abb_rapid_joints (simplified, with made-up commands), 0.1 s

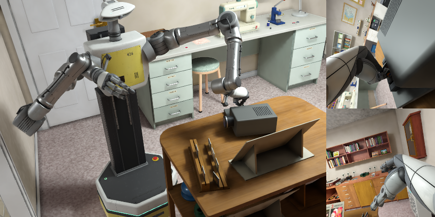R joints 51 58 -10 139 -144 82 -78, 572 -136 413, 63 63 -46, 78 -46 43, 104, tips 9 -10 133, 25 112 135, 7 113 135, -11 113 131. L joints 97 74 -125 106 -113 92 -71, 452 515 76, -43 31 -85, -41 -90 -12, 0, tips 17 -42 134, 18 -57 136, 7 -48 68, -11 -46 60. Torso joints 675. Base. Camera 1604 -479 955, -78 36 -51, 46 88 -8
T_ROB_R: MoveAbsJ [51.3,57.9,-10.4,139.0,-144.4,82.4,-77.8], v10, fine, tool0;
T_ROB_R: g_MoveTo 103.7;
T_ROB_R: Set_thumb [8.8,-10.0,133.1];
T_ROB_R: Set_index [24.9,112.2,134.9];
T_ROB_R: Set_middle [6.5,112.7,135.3];
T_ROB_R: Set_ring [-11.4,113.1,131.4];
T_ROB_L: MoveAbsJ [97.1,74.5,-125.4,106.2,-112.6,92.3,-70.9], v10, fine, tool0;
T_ROB_L: g_MoveTo 0.0;
T_ROB_L: Set_thumb [17.2,-42.4,134.3];
T_ROB_L: Set_index [17.7,-56.5,135.9];
T_ROB_L: Set_middle [6.9,-48.4,67.6];
T_ROB_L: Set_ring [-11.0,-45.8,60.3];
Set_torso [674.8];
Set_base [0.0,0.0,0.0];

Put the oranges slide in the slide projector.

T_ROB_L: MoveAbsJ [96.3,74.0,-125.4,105.9,-112.9,91.9,-70.4], v40, fine, tool0;
T_ROB_L: Set_thumb [18.0,-54.4,130.5];
T_ROB_L: Set_index [20.0,-45.4,131.2];
T_ROB_L: Set_middle [6.9,-48.4,67.5];
T_ROB_L: Set_ring [-11.0,-45.4,60.7];
